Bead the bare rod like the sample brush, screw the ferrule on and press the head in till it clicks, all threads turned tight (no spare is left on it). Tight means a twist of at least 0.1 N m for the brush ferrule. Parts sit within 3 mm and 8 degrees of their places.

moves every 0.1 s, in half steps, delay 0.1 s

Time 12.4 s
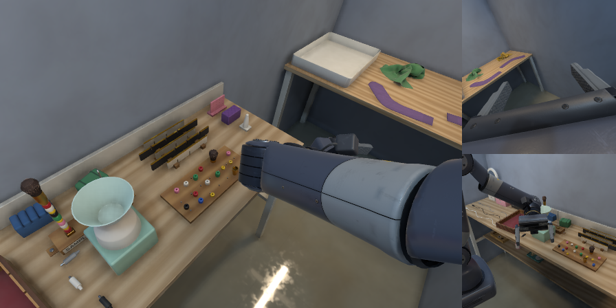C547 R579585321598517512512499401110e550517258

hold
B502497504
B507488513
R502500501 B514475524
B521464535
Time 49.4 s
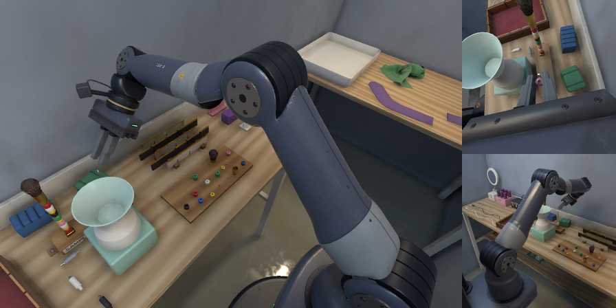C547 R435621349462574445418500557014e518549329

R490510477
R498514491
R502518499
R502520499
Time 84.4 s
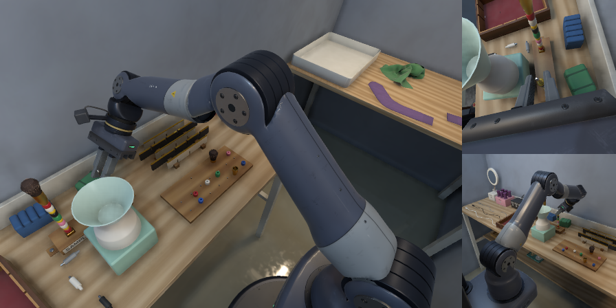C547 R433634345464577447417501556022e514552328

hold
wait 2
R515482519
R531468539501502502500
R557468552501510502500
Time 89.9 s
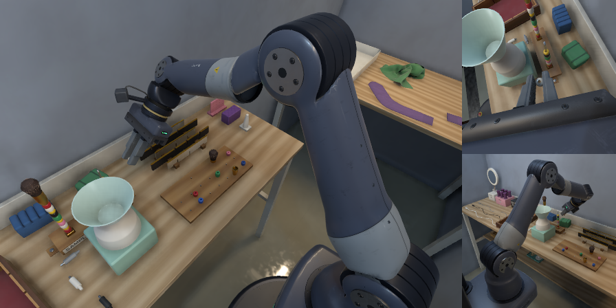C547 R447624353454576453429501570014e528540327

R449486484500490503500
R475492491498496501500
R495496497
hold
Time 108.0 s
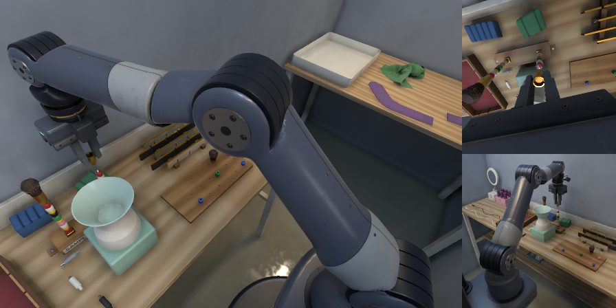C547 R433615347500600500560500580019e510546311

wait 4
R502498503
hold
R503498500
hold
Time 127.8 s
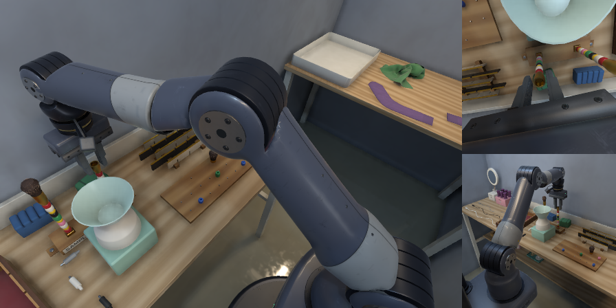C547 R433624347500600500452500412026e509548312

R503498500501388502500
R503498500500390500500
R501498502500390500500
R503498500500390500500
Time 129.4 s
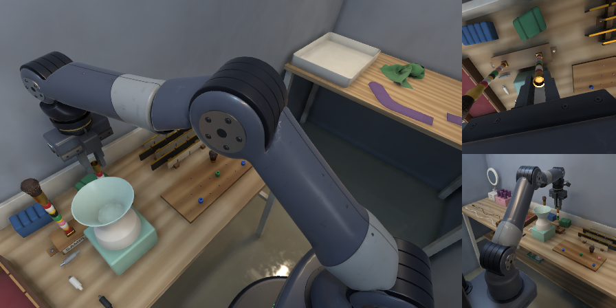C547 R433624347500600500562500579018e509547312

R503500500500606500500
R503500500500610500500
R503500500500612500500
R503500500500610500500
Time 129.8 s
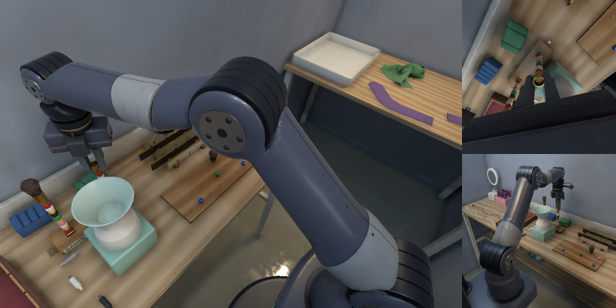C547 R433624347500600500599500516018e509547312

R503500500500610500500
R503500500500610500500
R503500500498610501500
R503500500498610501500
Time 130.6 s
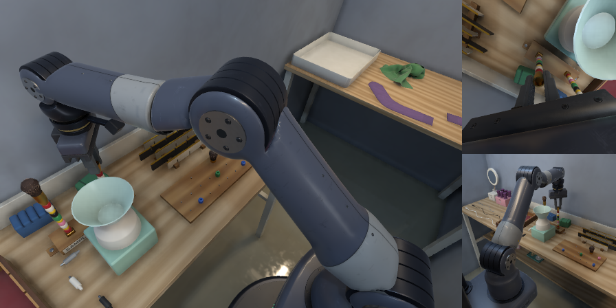C547 R433624347500600501506500400018e509547312

R503500500498610501500
R503500500500612500500
R502500499500610500500
R502500499500610500500
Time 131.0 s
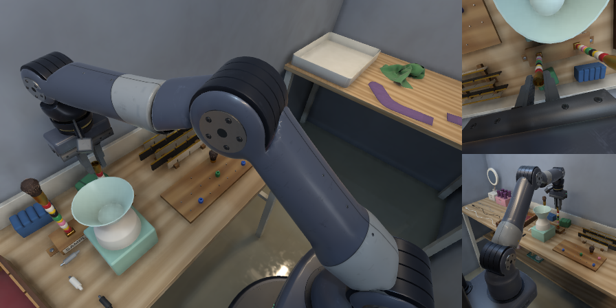C547 R433624347500600500430500429018e509547312

R503500500498612501500
R503500500498610501500
R503500500500610500500
R502500499500610500500
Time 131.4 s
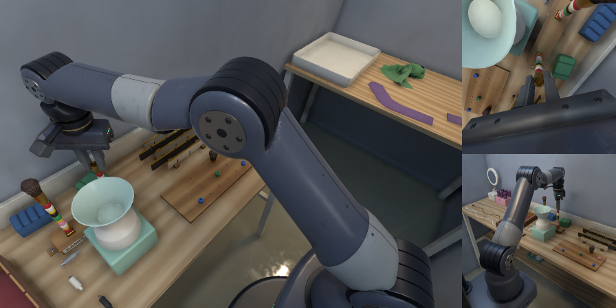C547 R433624347500600500400500504018e509547312

R503500500500610500500
R503500500500610500500
R503500500500610500500
R503500500500610500500
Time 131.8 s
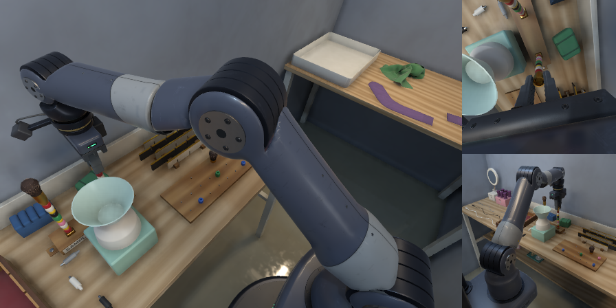C547 R433624347500600500436500577018e509548312

R503500500500610500500
R503500500500604500500
R503500500500564500500
R503500500500522500500
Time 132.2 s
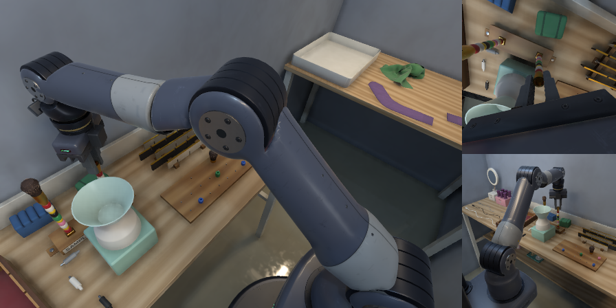C547 R433624347500600500512500599018e509548312

R503500500500504500500
hold
R503500500500500500510
R503500500500498500508
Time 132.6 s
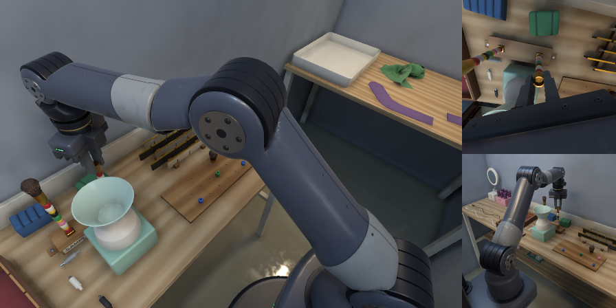C547 R433624347500600500522500597018e509548312

R503498500500490500500
R503496500501452502500
R502496499501412502500
R502496499500394500500
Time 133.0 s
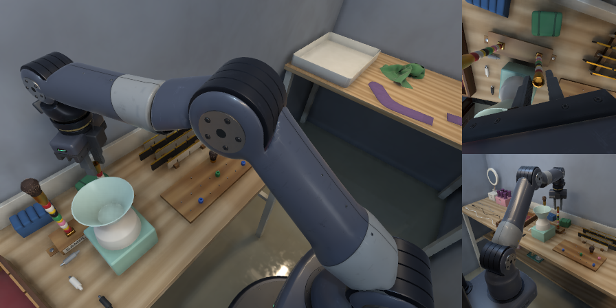C547 R433624347500600500507500600026e509547312

R503498500500392500500
R503498500500390500500
R503498500500390500500
R503498500500390500500
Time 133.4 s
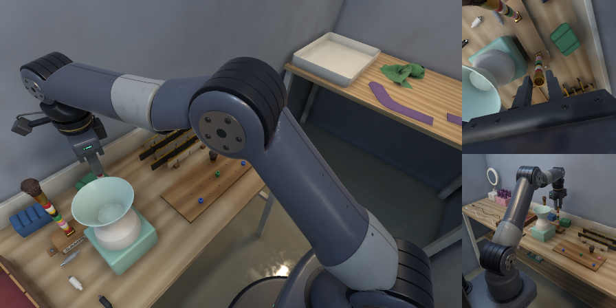C547 R433624347500600500432500573026e509548312

R503498500501390502500
R503498500501388502500
R502498499500388500500
R502498499500392500500
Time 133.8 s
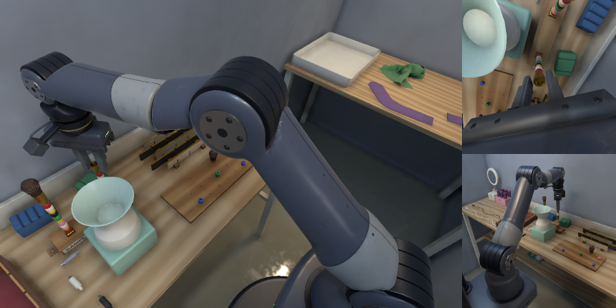C547 R433624347500600500400500498026e509547312

R503498500500390500500
R503498500500390500500
R503498500500390500500
R503500500500390500500
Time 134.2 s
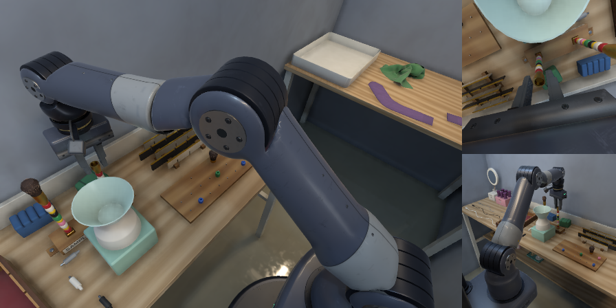C547 R433624347500600500434500424026e509547312

R503498500501388502500
R503498500501390502500
R503498500500390500500
R503498500500390500500
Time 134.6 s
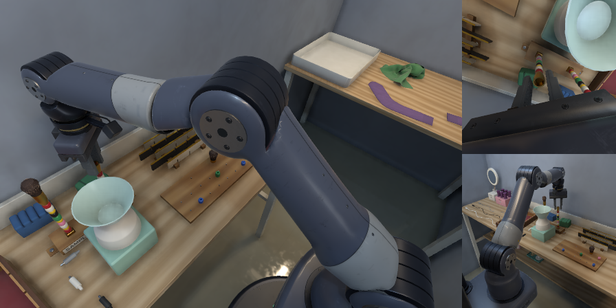C547 R433624347500600500512500401026e509547312

R503498500500392500500
R503498500501390502500
R502500499501388502500
R502498499501390502500
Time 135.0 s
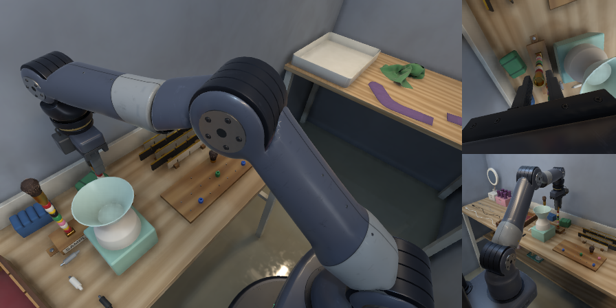C547 R433624347500600500582500443026e509547312

R503498500500390500500
R503498500502392499500
R503498500501390502500
R502498499501390502500
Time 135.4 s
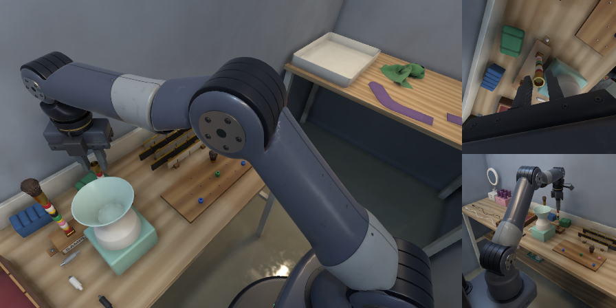C547 R433624347500600500598500522026e509548312

R503498500500396500473
R503500500500436500500
R503500500500486500500
R503500500500542500500
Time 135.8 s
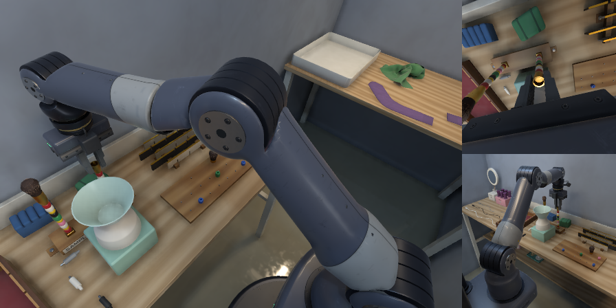C547 R433624347500600500563500578019e509547312

R503500500500588500500
R503500500500608500500
R503500500500612500500
R503500500500608500500
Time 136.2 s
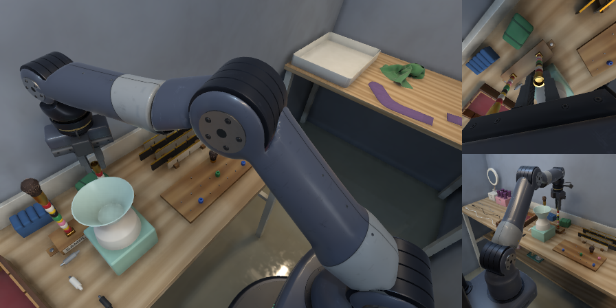C547 R433624347500600500593500536018e509548312

R503500500500610500500
R503500500500610500500
R503500500500612500500
R503500500500610500500
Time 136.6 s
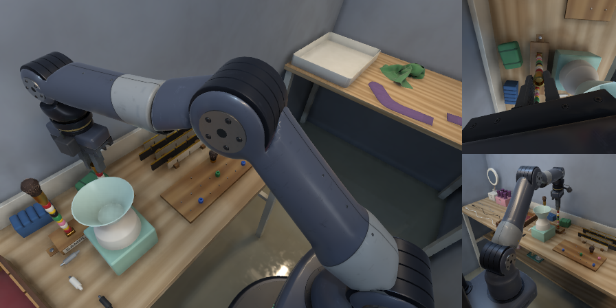C547 R433624347500600500590500455018e509547312

R503500500500610500500
R503500500500610500500
R503500500500612500500
R503502500500612500500
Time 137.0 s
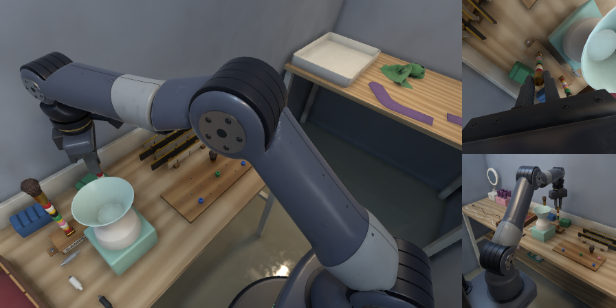C547 R433624347500600500528500404018e509547312

R503502500500610500500
R503502500498610501500
R503502500498612501500
R503502500500612500500
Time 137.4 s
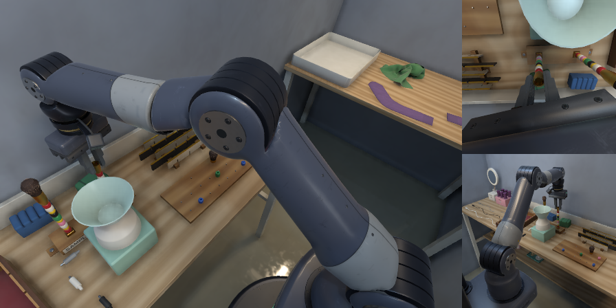C547 R433624347500600500448500415018e509547312

R503502500500612500500
R502500499500614500500
R502500499498614501500
R503500500498612501500
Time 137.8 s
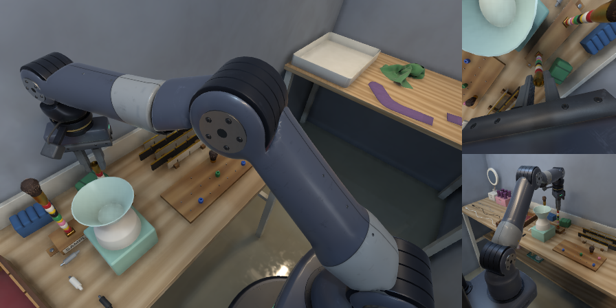C547 R433624347500600501404500471019e509547312

R503500500500612500500
R503500500500614500500
R503500500498612501500
R503500500498610501500
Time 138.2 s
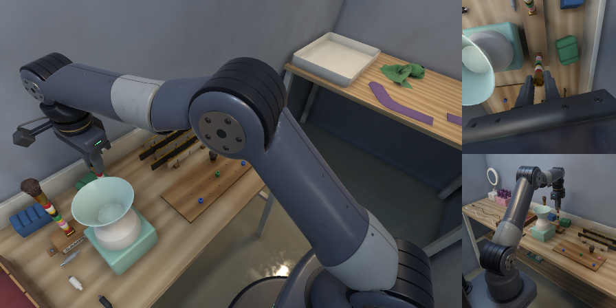C547 R433624347500600500421500562019e509548312

R503500500500608500500
R502500499500584500500
R502498499500554500500
R503498500500528500500
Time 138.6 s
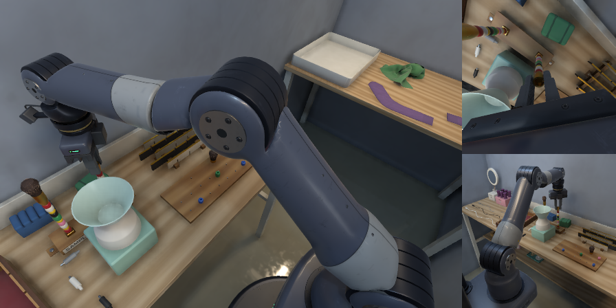C547 R433624347500600500483500598019e509547312

hold
hold
R503498500500502500510
R503498500500502500509
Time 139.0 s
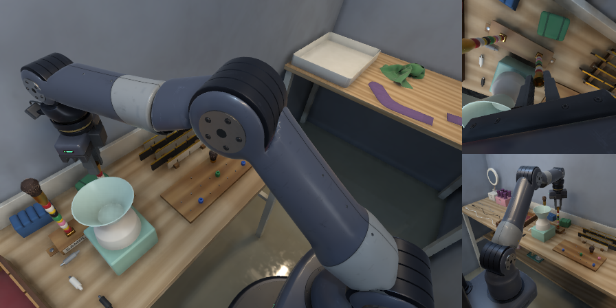C547 R433624347500600500494500600019e509547312

hold
hold
R503494500500500500514
R503472500
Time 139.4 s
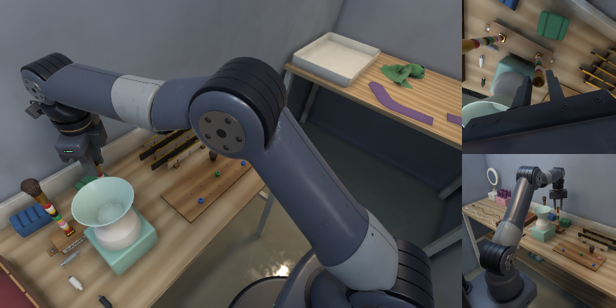C547 R433624347500600500495500600028e509548312

R510450503
R539460523500506500500
R569484545500512500500
R585510555500514500500
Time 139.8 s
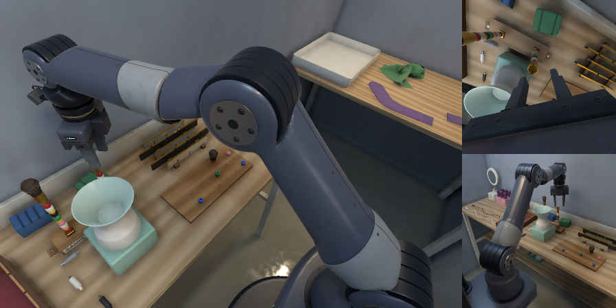C547 R439617351500600500498500600042e512544312

R588526556500514500500
R585538555500514500500
R585540555500514500500
R583542554500514500500
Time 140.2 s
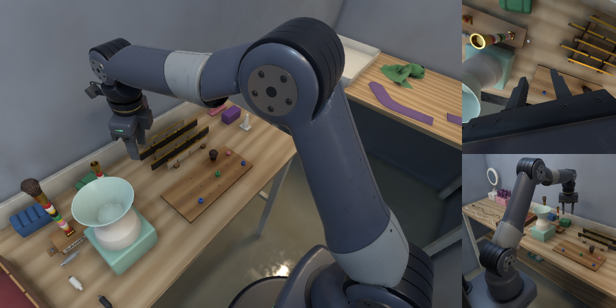C547 R457623363500600500509500600042e522537316

R583542554500514500500
R583544554500512500500
R582546555502512499500
R579544552502514499500
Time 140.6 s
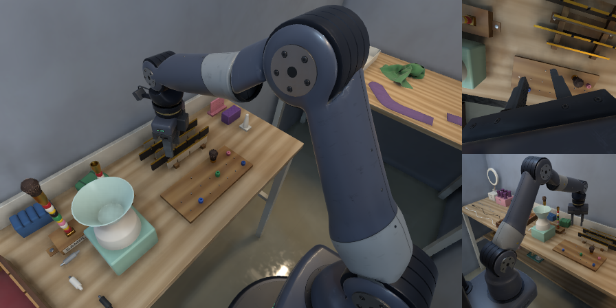C547 R475633375500600500519500598042e530535322

R582544552500514500500
R581544553501514502500
R579542552500514500500
R564532541502510499500
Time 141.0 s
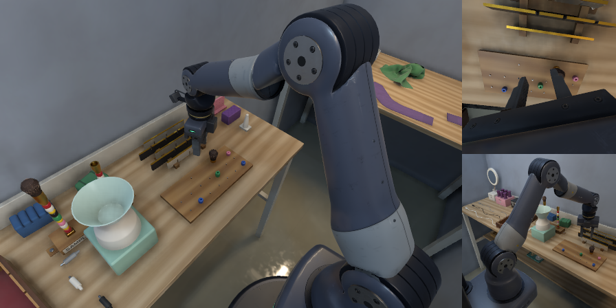C547 R493643386499600500529500596042e535536329

R546522530502506499500
R525510516
R509502505500502500500
R502500499
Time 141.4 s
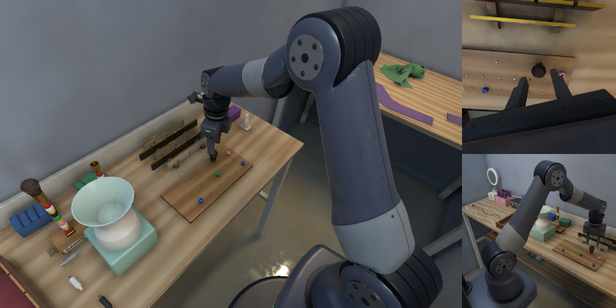C547 R502648392500600500533500594042e539538334

hold
R500502497
R499518498
R500534500
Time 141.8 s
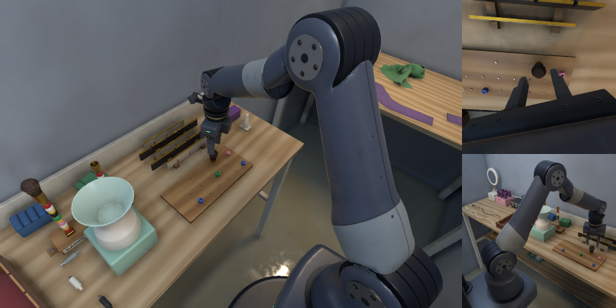C547 R502648392500600500534500594042e539538334

R502542499
R502538499
R502528499
R500516500500500500460
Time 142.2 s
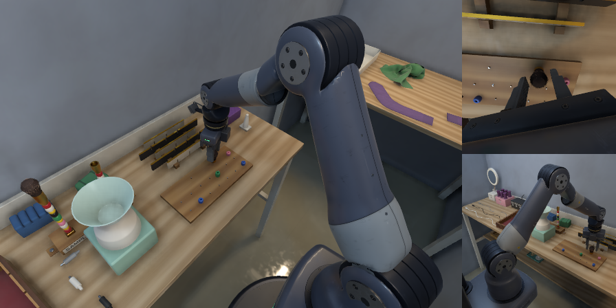C547 R501657392500600500534500594042e537542338

R502508499500500500460
R502502499500500500460
hold
hold
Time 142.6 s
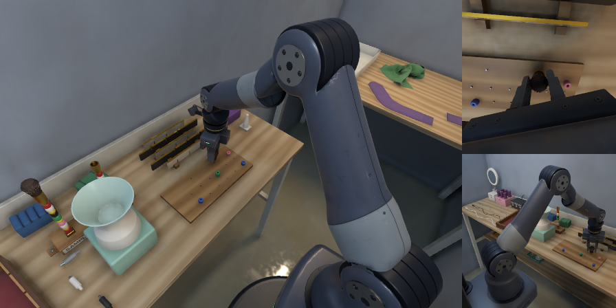C547 R501659392500600500534500594029e536543339

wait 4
R500500497
hold
hold
hold
R500474497500498500500
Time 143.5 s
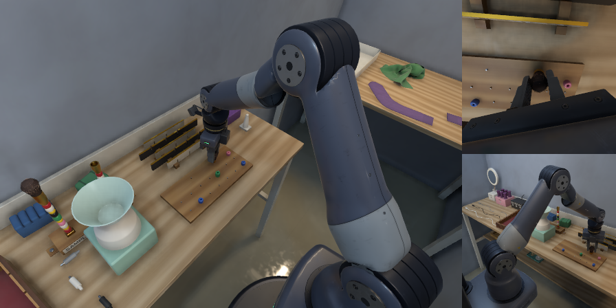C547 R501659392500600500534500594028e536543338

R495448494500496500500
R479426483501488502500
R462420471500480500500
R449422461500476500500
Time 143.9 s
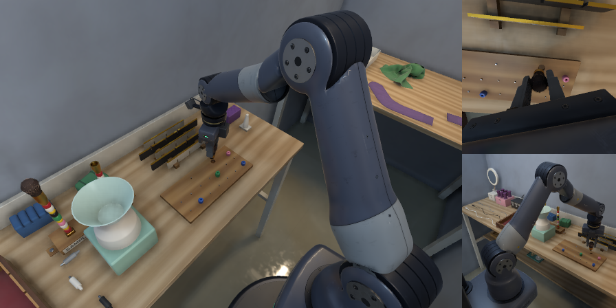C547 R499649390500600500529500596028e537538334

R441428458500474500500
R437432456500474500500
R434438455500476500500
R431440452498476501500
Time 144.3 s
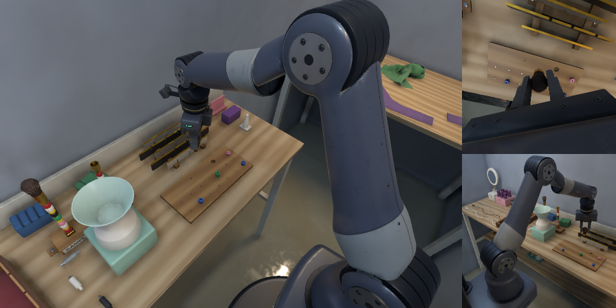C547 R486633381500600501510499599028e535533325

R430442451498474501500
R430448451500474500500
R429452449500476500500
R425454447500476500500
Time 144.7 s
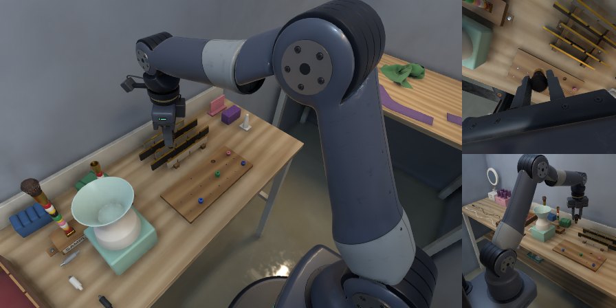C547 R470621371500600501491499600028e531532318

R423456448498474501500
R422462447498474501500
R421468445500476500500
R420478444500476500500
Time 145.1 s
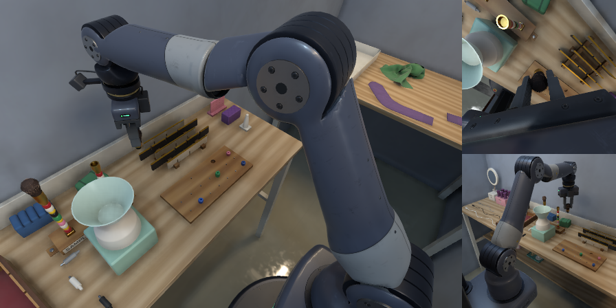C547 R453611360500600500472500596028e523536314

R424490446498476501500
R438502457498480501500
R458508470501486502500
R479506483
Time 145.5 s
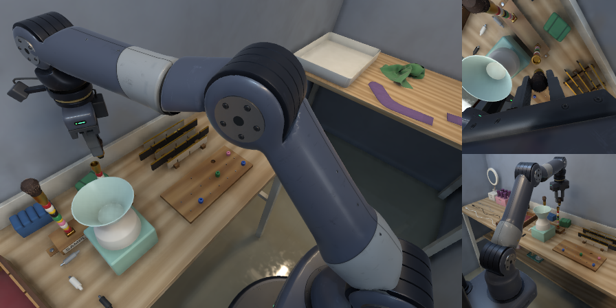C547 R437609349500600500457500590028e512544311

hold
hold
hold
hold
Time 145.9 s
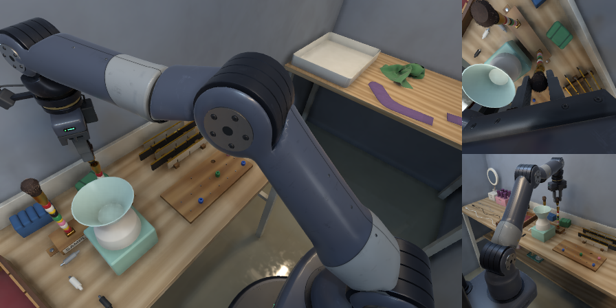C547 R433610346500600501454499589028e510545311

R502498503
hold
hold
hold
R504508502
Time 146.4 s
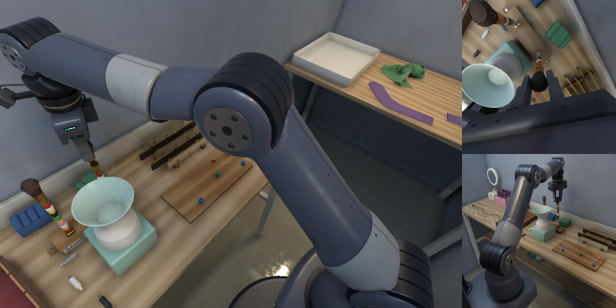C547 R433610347500600501454499589028e510545311

R504516502
R504516502
R503512500
R503512500
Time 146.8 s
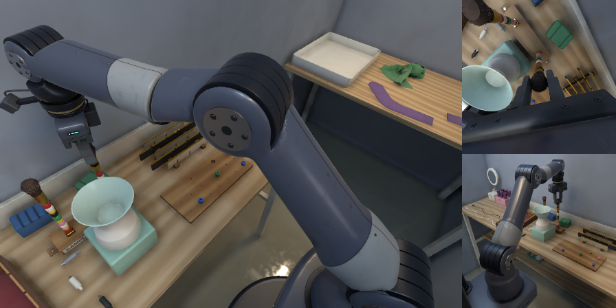C547 R433613347500600501454499589028e510546311

R503518500
R503524500
R503528500
R503534500
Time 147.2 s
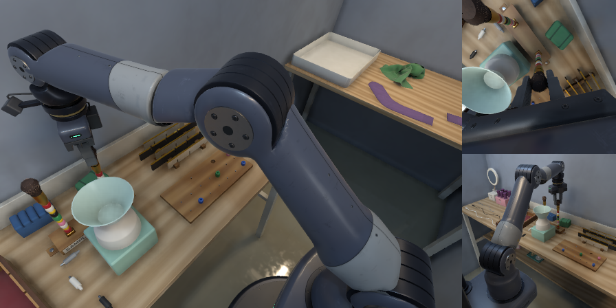C547 R433615347499600501454499589028e510546311

R503532500
hold
hold
R502522499
R502512499
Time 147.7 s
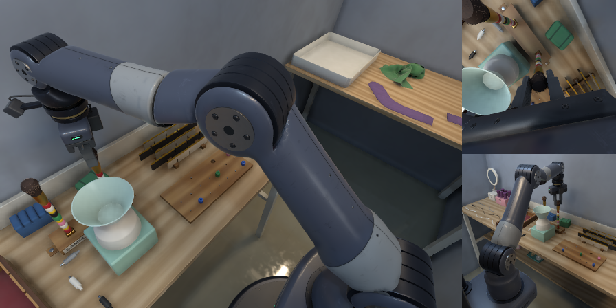C547 R433616347499600501454498589028e510546311

R503502500
R503496500
R503494500
hold
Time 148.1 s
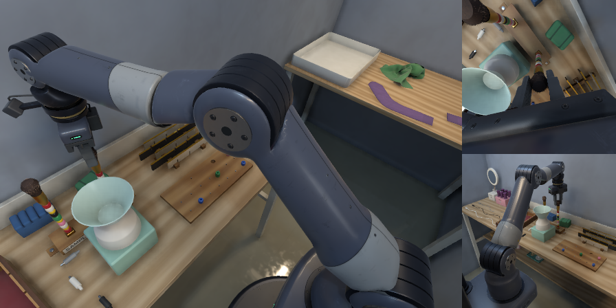C547 R433616347500600501454499589028e510546311

hold
hold
R504502499
R504506499499500498510
hold
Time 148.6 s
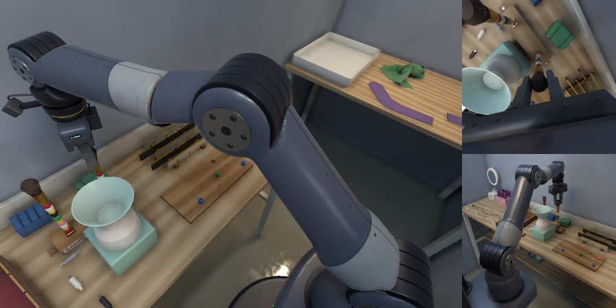C547 R433616347500600501454499589028e510546311

hold
hold
R503496500500500500507
R502480499
